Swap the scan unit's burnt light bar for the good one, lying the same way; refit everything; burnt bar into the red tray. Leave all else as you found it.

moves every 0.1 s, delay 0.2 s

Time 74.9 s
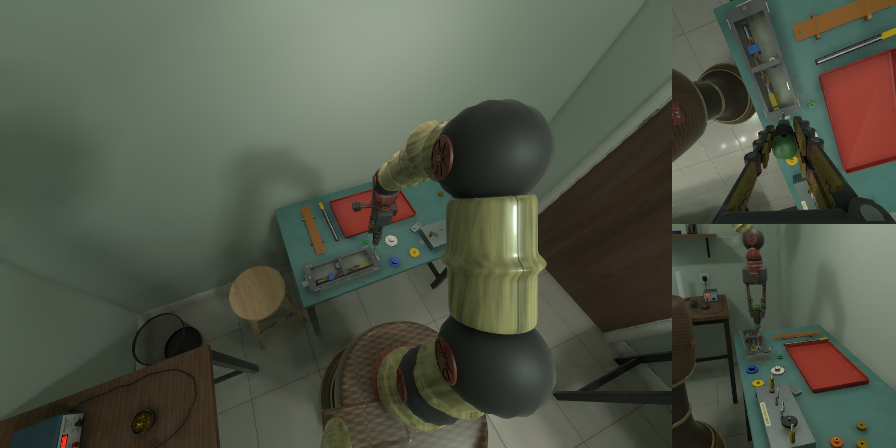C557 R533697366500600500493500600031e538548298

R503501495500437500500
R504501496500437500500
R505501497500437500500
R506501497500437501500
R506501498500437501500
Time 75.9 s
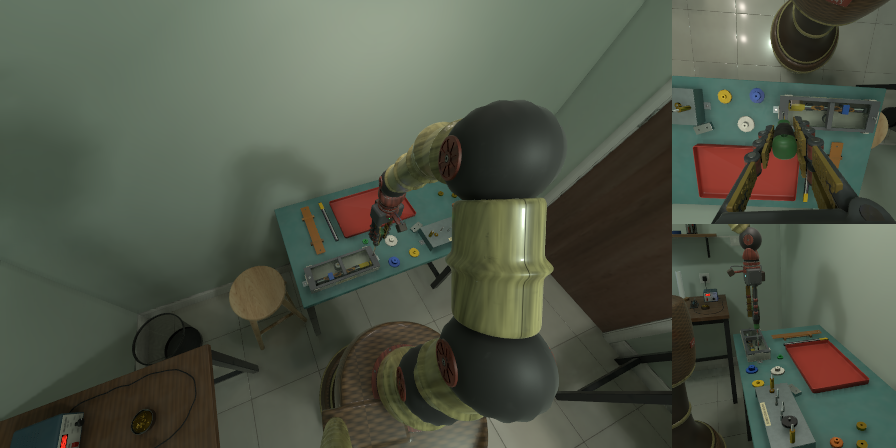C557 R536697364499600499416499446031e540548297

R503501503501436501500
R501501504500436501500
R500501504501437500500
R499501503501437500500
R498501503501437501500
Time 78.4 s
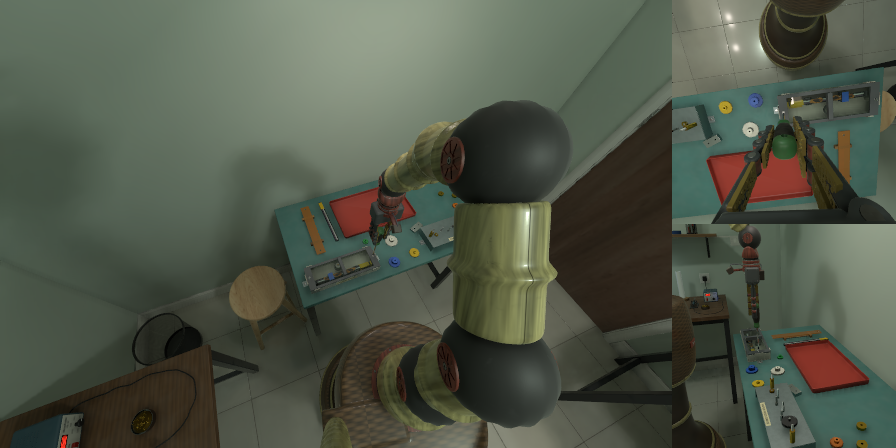C557 R535695363499600500401499484031e539547295

R497498502501562500500
R498498502501562500500
R499498503501562500500
R499498504500562500500
R500498505500562500500
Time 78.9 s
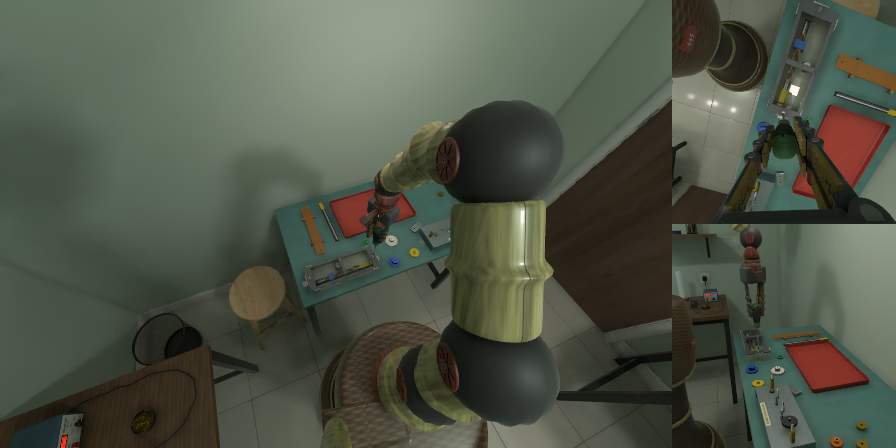C557 R533696364500600501441499581031e539547296

R501499505501558500500
R502502502501538500500
R501505499501511500500
R500503497500478500500
R500501496500457500500
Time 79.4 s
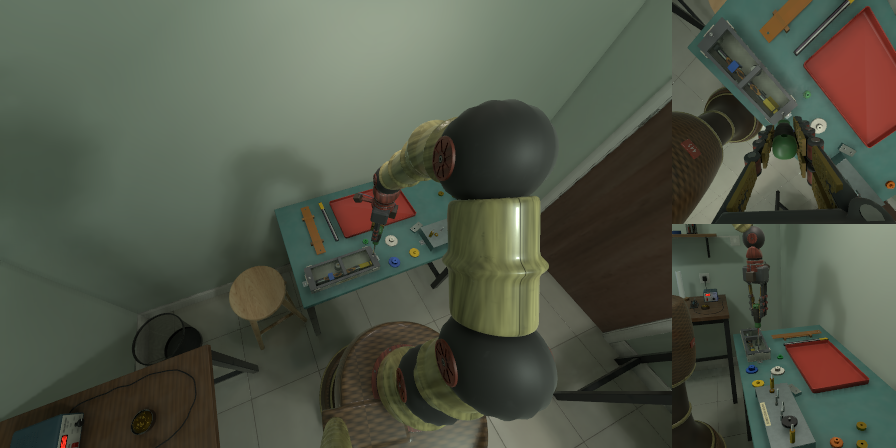C557 R533696367500600501534499594031e538548297

R500501496500465500500
R501501497501484500500
hold
hold
R501501497500475500500
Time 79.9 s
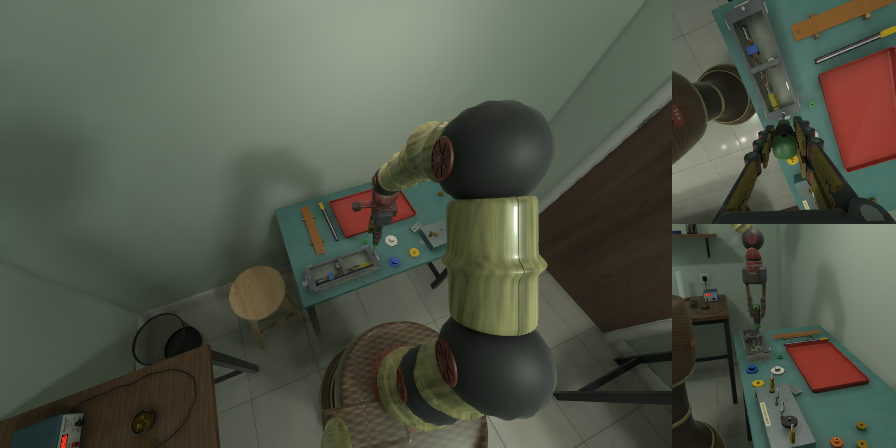C557 R533697366500600501494499600031e538548298

R502501495500451501500
R503501494500438501500
R504501494500437501500
R504501496500437500500
R505501497500437500500
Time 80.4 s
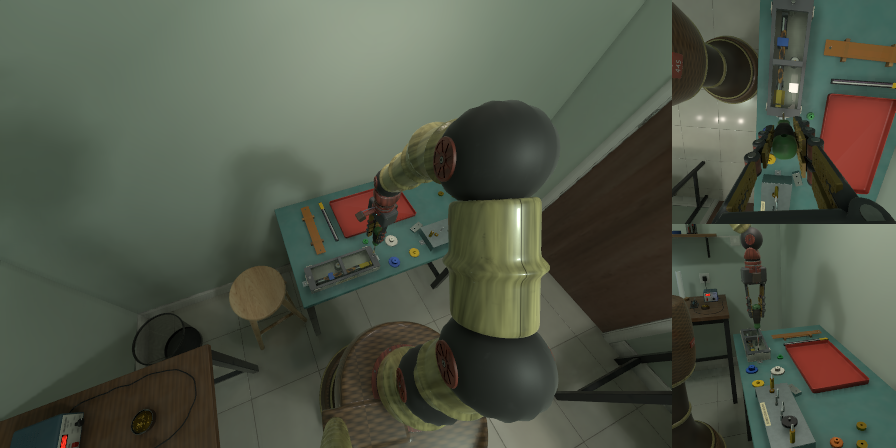C557 R533697365499600500443499582031e538548297

R506501498500437501500
R506501498500437501500
R506501499500437501500
R505501500501436500500
R505501502500437500500
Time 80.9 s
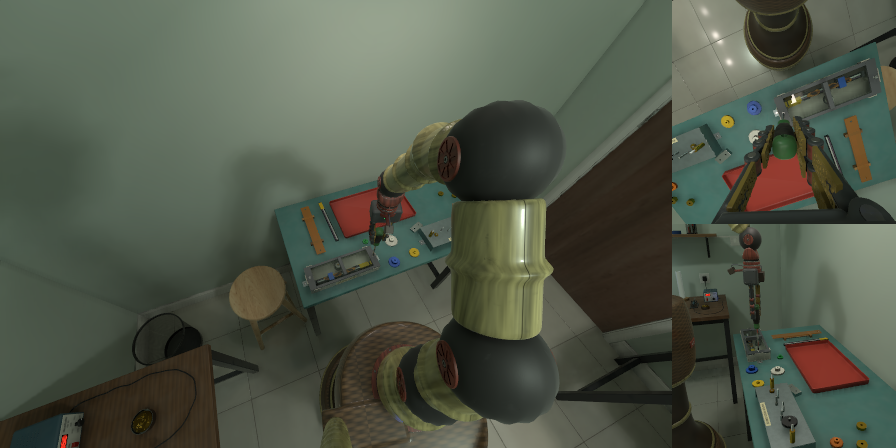C557 R535697364499600499401499487031e539548297

R504501503500437500500
R503501504500437500500
R503501503501437501500
R502501503501437501500
R500501504501437501500
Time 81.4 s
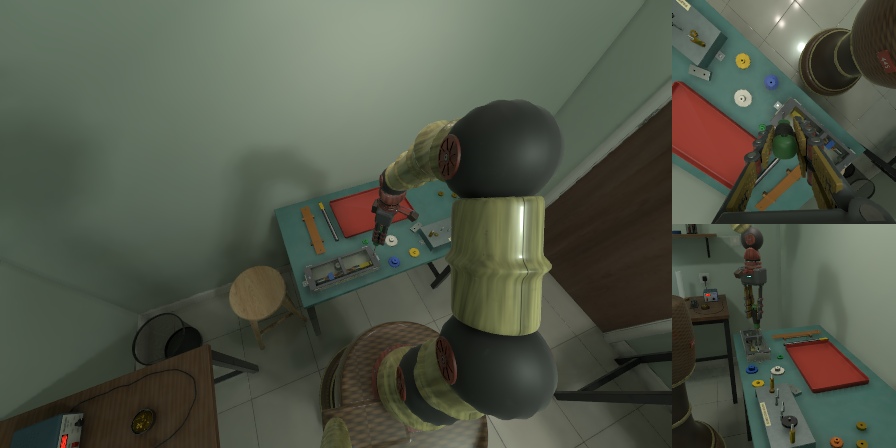C557 R537697365500600498467498405031e540548298

R498501504501436500500
R498501503501436500500
R497501502501437501500
R497501502501441501500
R498498501501461500500
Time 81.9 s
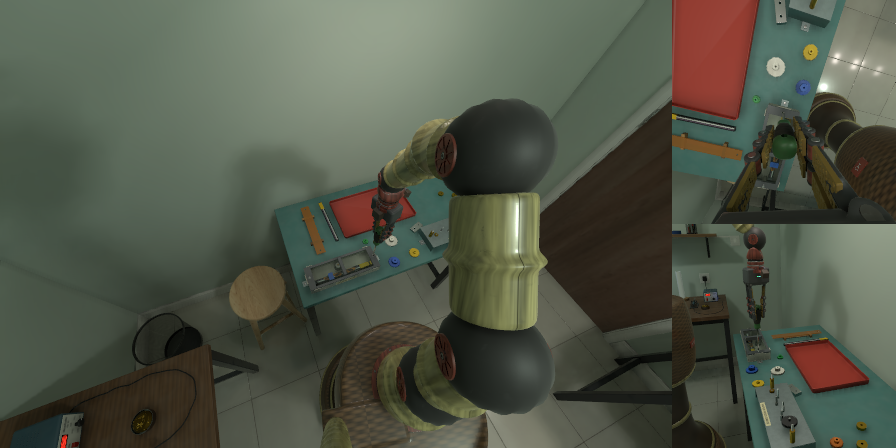C557 R537697367501600499570499429031e540549299

R500495500501488500500
R502494498501521500500
R504495497501546500500
R505497495501559500500
R504498495500562500500
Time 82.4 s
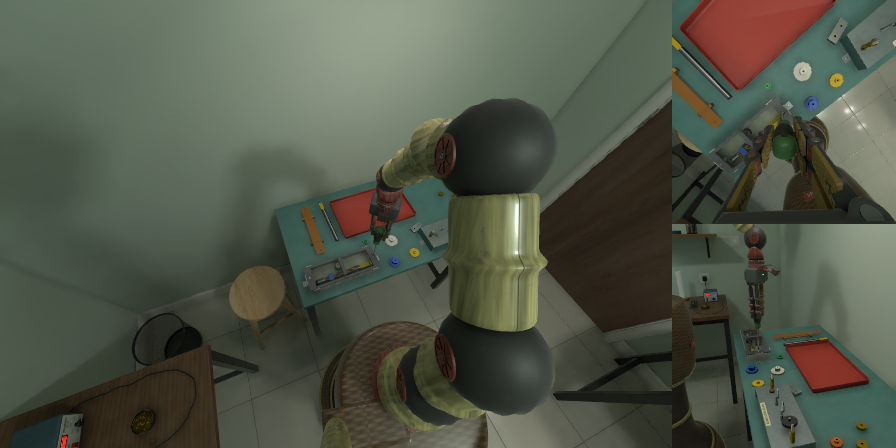C557 R536696368501600500593499464031e539548298

R503499494500562500500
R502499494500562499500
R501498494500562499500
R499498494500562500500
R498499494500562500500
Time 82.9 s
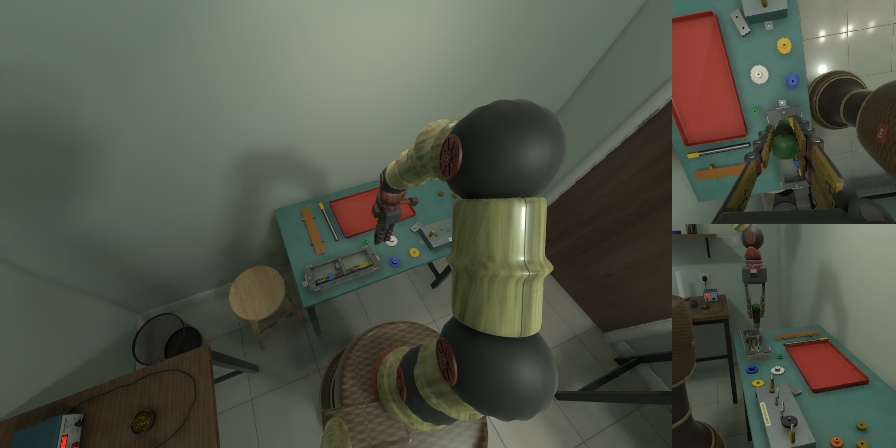C557 R538696366500600500513499401031e540548297

R498499495500562500500
R497498496500562500500
R496498497500562500500
R495498498501562500500
R495498499501562500500
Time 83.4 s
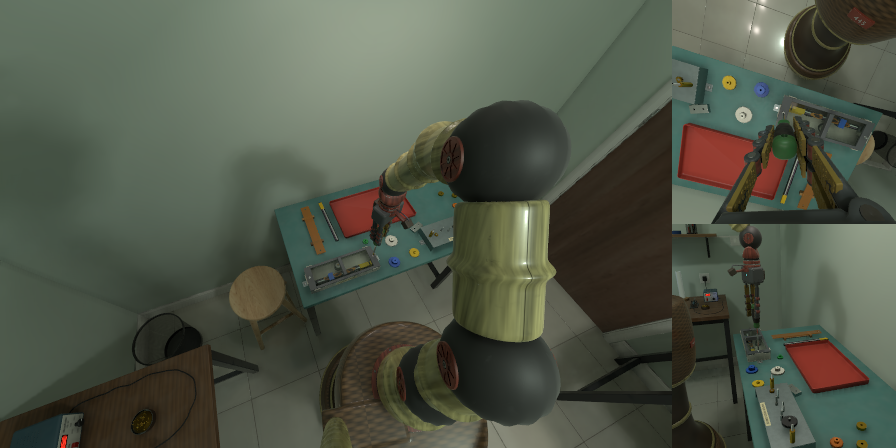C557 R537696363499600499417499444031e540547296

R496498500500562500500
R496499501500562500500
R497499502500562500500
R498498503501562500500
R499498504501562500500
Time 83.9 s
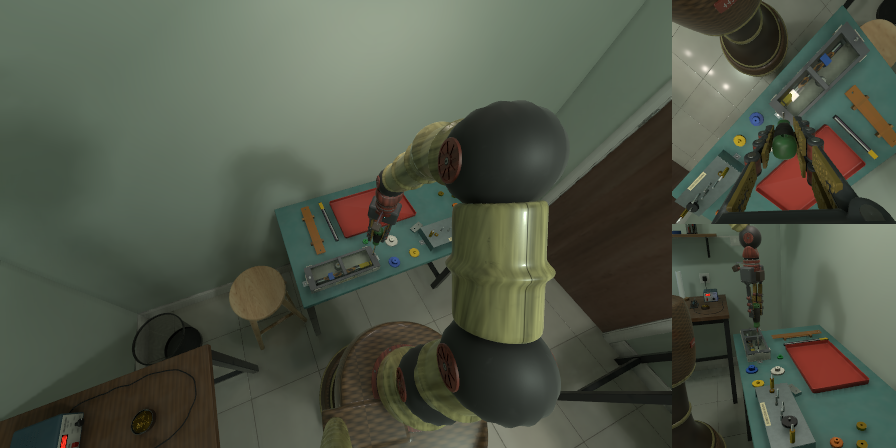C557 R534695364499600500413499548031e539547296

R499498504500562499500
R500498504500562500500
R501499504501558500500
R502502502501538500500
R501505499500511500500
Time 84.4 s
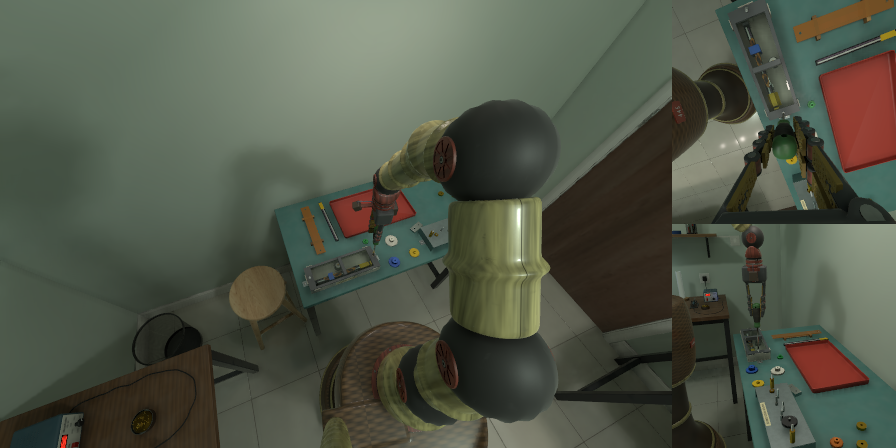C557 R533695366500600500504500600031e538548297

R500503497500478500500
R500501496500457500500
R500501496501465500500
R501501498501484500500
R501501499
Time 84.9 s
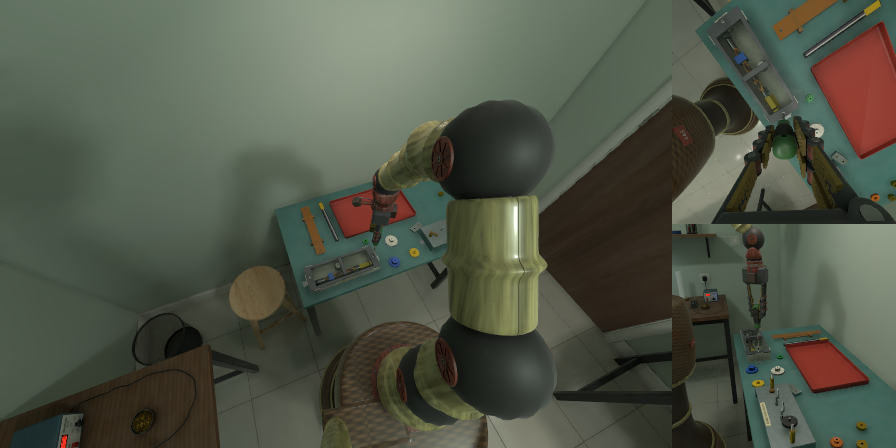C557 R533697366500600500507500600031e538548298

hold
R501501499501496500500
R501501497501475501500
R502501495501452501500
R503501494500440501500
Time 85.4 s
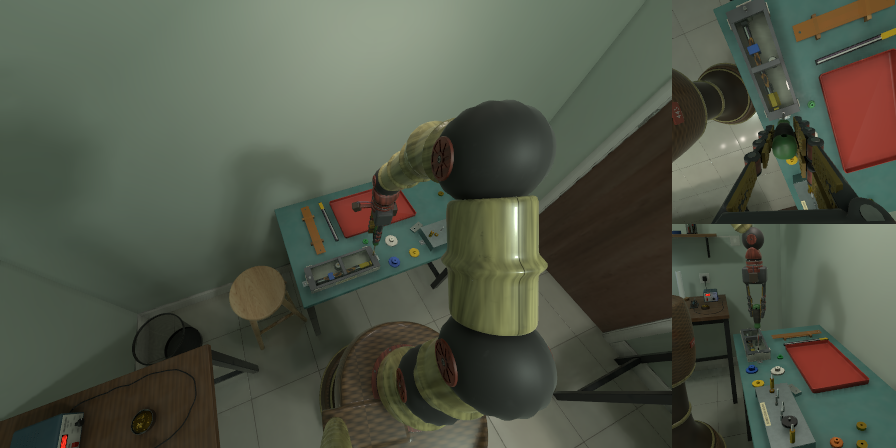C557 R533697366500600500492500600031e538548298

R504501495500438501500
R504501496500437500500
R505501496500437500500
R506501497500437501500
R507501498500437501500
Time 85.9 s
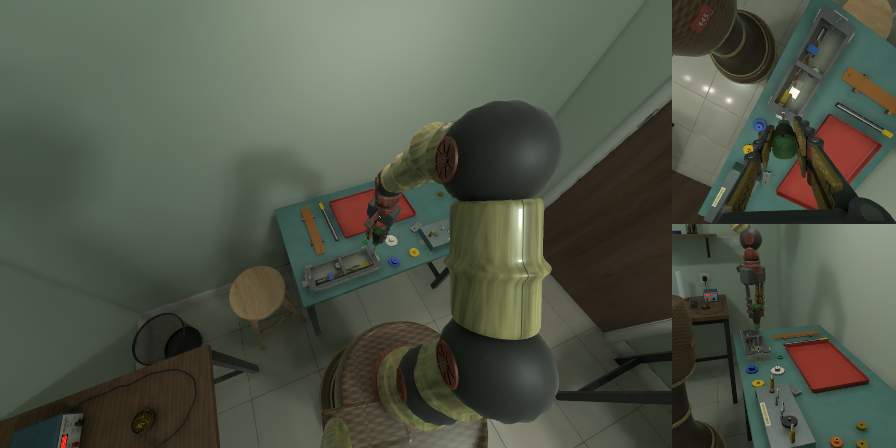C557 R534697364499600500414499550031e539548297

R506501500500436501500
R505501501500436500500
R504501502500437500500
R504501502501437500500
R504501503501437501500
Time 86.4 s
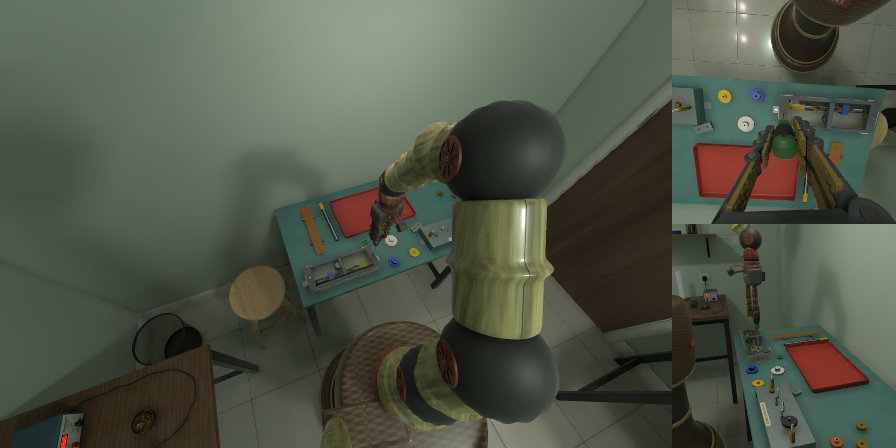C557 R536697364499600499416499445031e540548297

R503501503501437501500
R501501504500437500500
R500501504501437500500
R499501504501437501500
R498501503501437501500
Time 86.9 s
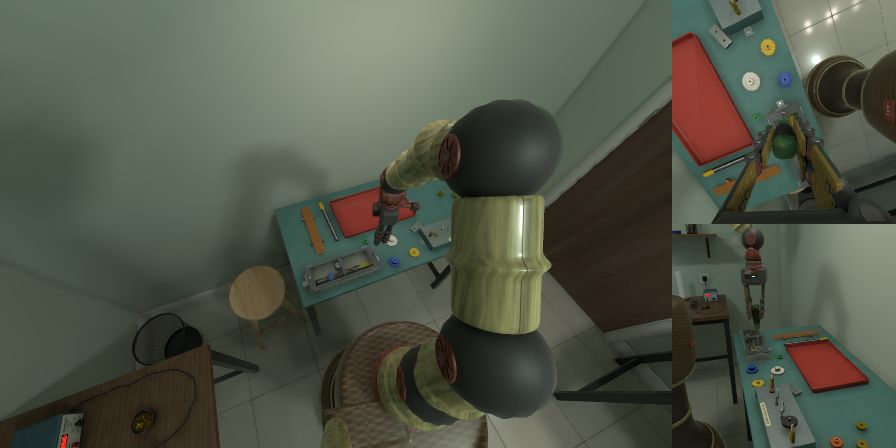C557 R538696366500600499511499401031e540548299

R497501502501437501500
R497501502501441501500
R498498501501461500500
R499495499501487500500
R502494498501520500500
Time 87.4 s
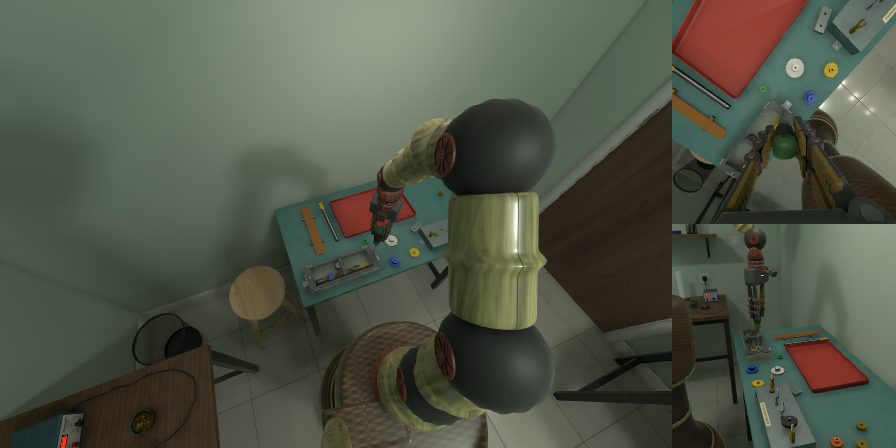C557 R536696368501600499593499463031e539549300

R505495497501547500500
R505497495500560500500
R504498495500562500500
R503499495500561499500
R502499494500561499500
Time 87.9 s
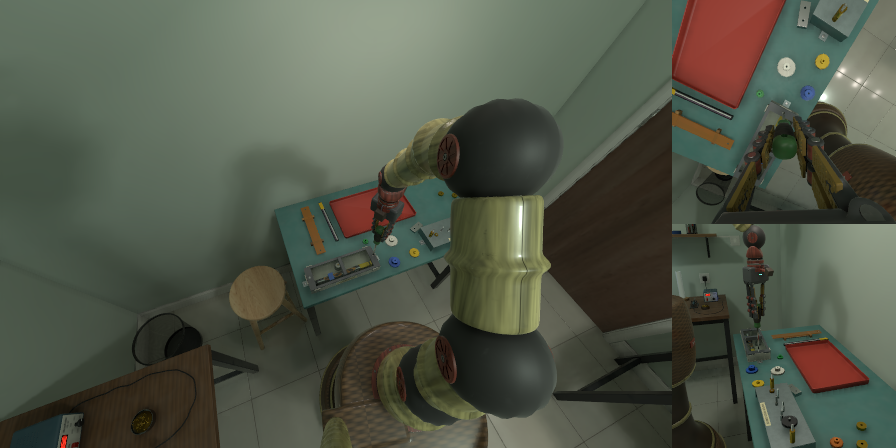C557 R537695367501600500571499429031e540548298

R500499493500562499500
R499498493500562500500
R498498494500562500500
R498498495501562500500
R497498496500562500500
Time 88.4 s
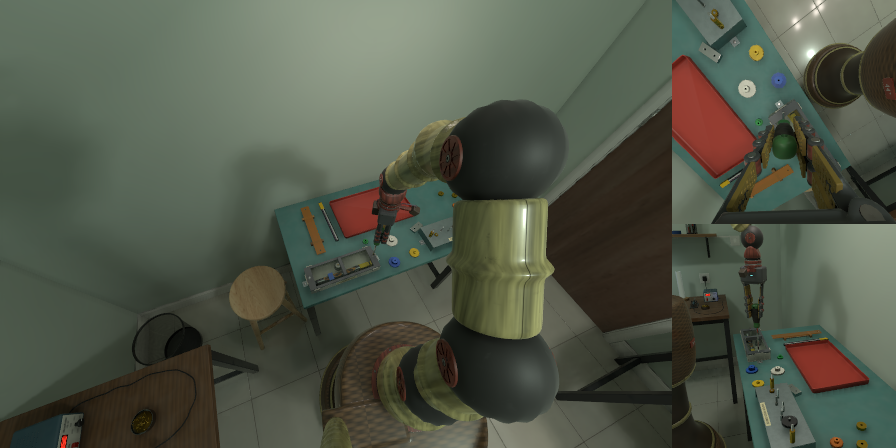C557 R537695364500600499470499405031e540547296

R496498497500562500500
R496499499500562500500
R495499499500562499500
R495499500500562499500
R496498501501562500500
